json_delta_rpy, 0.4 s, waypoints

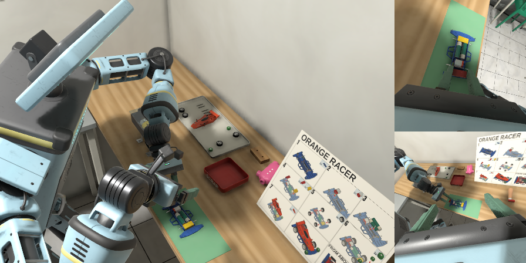R 435 -227 371, 35 71 -61, 85 -51 -10, 110. L 396 20 53, 22 -57 -79, -83 -54 16, 33. Base. Camera 517 -883 1039, -3 78 -62, 100 2 -2

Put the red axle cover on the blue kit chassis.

{"right": {"position": {"x": 0.4, "y": -1.1, "z": 0.7}, "rotation": {"roll": 0.0, "pitch": 0.1, "yaw": 0.0}}, "left": {"position": {"x": 6.9, "y": -10.3, "z": -14.3}, "rotation": {"roll": 0.5, "pitch": 0.2, "yaw": 0.1}, "grip": 0.26}, "base": {"forward": -0.3, "left": 0.2, "turn_left": 0.0}}
